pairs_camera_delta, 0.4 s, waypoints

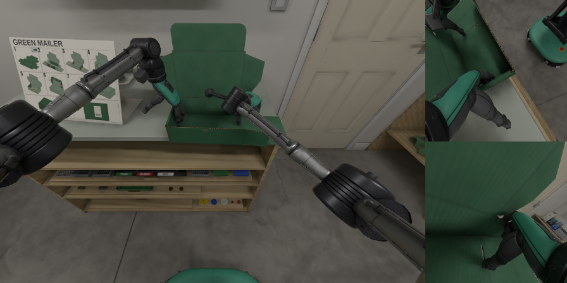R 134 -120 660, 17 43 89, 50 -81 30, 65, tips 14 -9 122, 15 97 125, 7 43 74, -10 40 66, -21 39 60. L -185 -91 587, -48 62 62, -87 -30 -38, 96, tips 15 12 123, 21 -110 122, 2 -113 125, -14 -112 120, -28 -104 102. Base. Head 0 39. Camera 1292, 0 -69 -73

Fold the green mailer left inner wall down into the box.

R: position x=+10 y=+14 z=+17 rotation rx=-0.3 ry=+1.4 rz=-1.2 grip=-15 thumb thumb_x=-9 thumb_y=+3 thumb_z=+0 index index_x=-1 index_y=-6 index_z=+1 middle middle_x=+0 middle_y=+1 middle_z=+1 ring ring_x=+0 ring_y=+0 ring_z=+0 little little_x=+0 little_y=+0 little_z=+0 | L: position x=-11 y=+1 z=+4 rotation rx=-0.3 ry=-2.2 rz=+0.6 grip=-8 thumb thumb_x=+0 thumb_y=+0 thumb_z=+0 index index_x=+1 index_y=+10 index_z=+3 middle middle_x=+0 middle_y=+30 middle_z=+2 ring ring_x=+2 ring_y=+12 ring_z=+3 little little_x=+0 little_y=+0 little_z=+0 | base forward=+0 left=+0 turn_left=+0.0
